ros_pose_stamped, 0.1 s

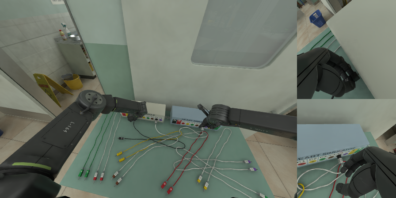R 433 -311 173, 1 30 -95, 48 -84 -26, 19, tips 12 23 104, 19 55 105, 5 55 105, -9 34 55, -18 33 50. L 563 109 42, 10 -16 -98, -20 -97 13, 8, tips 12 -29 104, 20 -50 105, 5 -50 105, -8 -35 47, -18 -35 43. Base. Camera 135 -1 694, 70 0 -71, 1 -100 0
right_pose: {position: {x: 0.4329, y: -0.3114, z: 0.1726}, orientation: {x: -0.957, y: -0.245, z: -0.044, w: 0.147}}
right_gripper: {position: 0.0194}
right_thumb: {thumb_x: 0.0122, thumb_y: 0.0230, thumb_z: 0.1044}
right_index: {index_x: 0.0194, index_y: 0.0548, index_z: 0.1048}
right_middle: {middle_x: 0.0050, middle_y: 0.0552, middle_z: 0.1051}
right_ring: {ring_x: -0.0085, ring_y: 0.0340, ring_z: 0.0554}
right_little: {little_x: -0.0181, little_y: 0.0326, little_z: 0.0501}
left_pose: {position: {x: 0.5630, y: 0.1092, z: 0.0423}, orientation: {x: 0.991, y: -0.098, z: 0.059, w: 0.073}}
left_gripper: {position: 0.0079}
left_thumb: {thumb_x: 0.0124, thumb_y: -0.0292, thumb_z: 0.1038}
left_index: {index_x: 0.0205, index_y: -0.0499, index_z: 0.1050}
left_middle: {middle_x: 0.0050, middle_y: -0.0495, middle_z: 0.1050}
left_ring: {ring_x: -0.0082, ring_y: -0.0351, ring_z: 0.0473}
left_little: {little_x: -0.0185, little_y: -0.0353, little_z: 0.0425}
base: {forward: 0.0000, left: 0.0000, turn_left: 0.000}

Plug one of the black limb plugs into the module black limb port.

right_pose: {position: {x: 0.4334, y: -0.3118, z: 0.1723}, orientation: {x: -0.957, y: -0.245, z: -0.043, w: 0.147}}
right_gripper: {position: 0.0198}
right_thumb: {thumb_x: 0.0124, thumb_y: 0.0231, thumb_z: 0.1044}
right_index: {index_x: 0.0194, index_y: 0.0547, index_z: 0.1048}
right_middle: {middle_x: 0.0051, middle_y: 0.0551, middle_z: 0.1051}
right_ring: {ring_x: -0.0086, ring_y: 0.0340, ring_z: 0.0548}
right_little: {little_x: -0.0175, little_y: 0.0326, little_z: 0.0494}
left_pose: {position: {x: 0.5652, y: 0.1083, z: 0.0427}, orientation: {x: 0.992, y: -0.090, z: 0.060, w: 0.073}}
left_gripper: {position: 0.0000}
left_thumb: {thumb_x: 0.0144, thumb_y: -0.0492, thumb_z: 0.0958}
left_index: {index_x: 0.0175, index_y: -0.0389, index_z: 0.1000}
left_middle: {middle_x: 0.0050, middle_y: -0.0385, middle_z: 0.0990}
left_ring: {ring_x: -0.0082, ring_y: -0.0361, ring_z: 0.0473}
left_little: {little_x: -0.0182, little_y: -0.0353, little_z: 0.0424}
base: {forward: 0.0001, left: 0.0000, turn_left: 0.000}
